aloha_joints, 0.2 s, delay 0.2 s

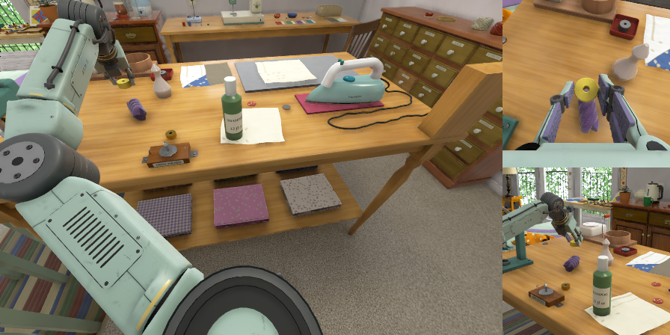R joints -56 103 76 55 -77 -71 158, 938 363 130, 61 25 -75, 37 -93 -1, 41. Torso joints 591. Base. Camera 235 -8 415, 67 -7 -74, -10 -100 0
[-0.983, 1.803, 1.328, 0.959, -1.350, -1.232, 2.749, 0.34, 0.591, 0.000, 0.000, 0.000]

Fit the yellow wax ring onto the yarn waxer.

[-0.949, 1.862, 1.283, 0.882, -1.370, -1.295, 2.795, 0.30, 0.591, 0.000, 0.000, 0.000]
